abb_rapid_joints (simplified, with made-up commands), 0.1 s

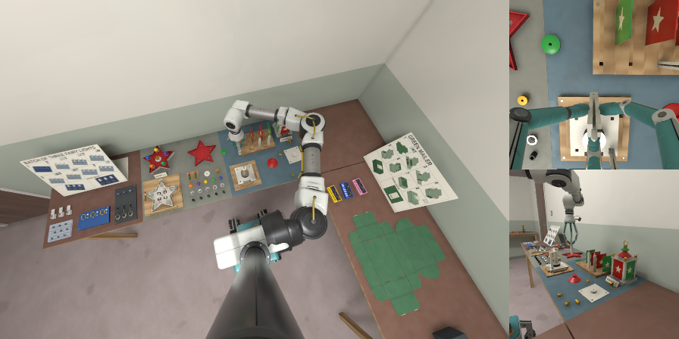R joints 92 30 -101 84 -88 80 -6, 560 -65 189, 2 0 -100, -50 -87 -1, 12, tips 0 -13 199, 11 6 199, -9 5 199. Torso joints 427. Base. Camera 39 -22 1146, 34 -10 -93, -28 -96 0
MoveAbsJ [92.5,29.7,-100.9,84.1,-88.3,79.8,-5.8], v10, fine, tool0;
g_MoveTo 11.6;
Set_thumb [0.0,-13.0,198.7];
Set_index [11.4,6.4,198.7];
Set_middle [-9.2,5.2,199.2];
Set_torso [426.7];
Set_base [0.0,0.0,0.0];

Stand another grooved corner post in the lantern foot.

MoveAbsJ [96.4,31.4,-100.0,95.6,-86.3,82.6,3.7], v500, fine, tool0;
g_MoveTo 0.0;
Set_thumb [0.0,-5.9,196.6];
Set_index [1.8,0.1,195.4];
Set_middle [-0.1,0.6,195.2];
Set_torso [429.4];
Set_base [-0.1,0.0,0.0];
